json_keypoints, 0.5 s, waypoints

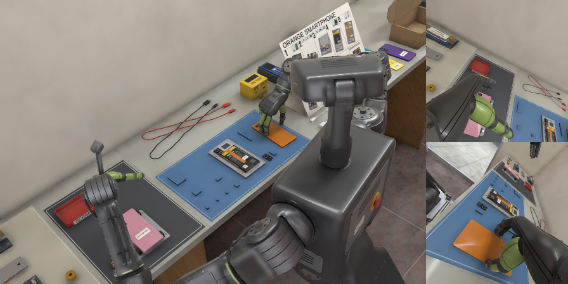R 431 -415 31, 1 2 -100, 25 97 2, 63, tips 15 8 125, 24 86 125, 7 86 125, -10 40 66, -21 39 59. L 541 191 229, 3 -83 -56, -88 -29 38, 96, tips 15 12 123, 21 -106 124, 4 -106 125, -13 -107 122, -28 -104 102. Base. Camera -269 730 1148, 49 -57 -66, -80 -60 -8
{"right": {"points": [429.9, -417.2, 151.0, 420.9, -455.0, 30.2, 441.2, -374.8, 31.9], "thumb": [15.0, 7.9, 124.5], "index": [23.8, 85.6, 125.3], "middle": [6.5, 85.6, 125.2], "ring": [-10.0, 40.0, 65.9], "little": [-21.4, 38.9, 59.4]}, "left": {"points": [537.4, 289.8, 296.4, 490.3, 173.7, 250.8, 592.0, 207.8, 206.7], "thumb": [15.0, 12.0, 123.1], "index": [21.1, -105.7, 124.2], "middle": [4.0, -106.2, 125.3], "ring": [-12.6, -106.9, 121.5], "little": [-28.2, -104.4, 102.2]}, "base": [0.0, 0.0, 0.000]}

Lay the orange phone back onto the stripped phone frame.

{"right": {"points": [429.9, -416.4, 137.4, 420.9, -454.3, 16.5, 441.2, -374.0, 18.2], "thumb": [15.2, 7.6, 124.5], "index": [23.7, 84.8, 125.5], "middle": [6.6, 85.2, 125.1], "ring": [-10.2, 40.6, 65.2], "little": [-21.0, 39.0, 58.5]}, "left": {"points": [537.2, 290.5, 296.3, 490.1, 174.4, 250.8, 591.8, 208.4, 206.6]}, "base": [-0.1, -0.1, 0.000]}
